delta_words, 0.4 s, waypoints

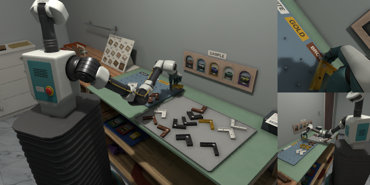R 207 691 1353, 1 100 3, 49 -3 87, 69, tips 15 5 124, 23 89 125, 6 89 125, -10 42 56, -22 42 51. Base. Camera 754, -3 47 88, 100 6 0

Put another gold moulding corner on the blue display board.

R left 31 down 1 away 38 cw 18 close 15t501537494i499480499m500481497r500500500l501500500 B500500500
